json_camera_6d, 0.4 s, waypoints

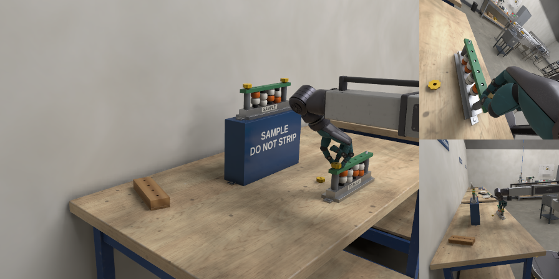R 388 70 1263, 1 96 29, 100 -1 0, 3, tips 23 42 118, 23 53 120, 6 67 123, -8 29 64, -17 31 56. Base. Camera 526, 0 -96 -27
{"arm": {"position": [0.388, 0.070, 1.263], "rotation": [-0.003, -0.292, 0.956, 1.000, -0.009, 0.001], "gripper": 0.003, "thumb": [0.023, 0.042, 0.118], "index": [0.023, 0.053, 0.120], "middle": [0.006, 0.067, 0.123], "ring": [-0.008, 0.029, 0.064], "little": [-0.017, 0.031, 0.056]}, "base": [0.000, 0.000, 0.000]}

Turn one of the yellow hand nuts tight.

{"arm": {"position": [0.388, 0.072, 1.256], "rotation": [-0.010, -0.277, 0.961, 1.000, -0.005, 0.009], "gripper": 0.037, "thumb": [0.014, 0.020, 0.121], "index": [0.025, 0.075, 0.122], "middle": [0.006, 0.074, 0.122], "ring": [-0.009, 0.030, 0.074], "little": [-0.018, 0.032, 0.069]}, "base": [0.000, 0.000, 0.001]}
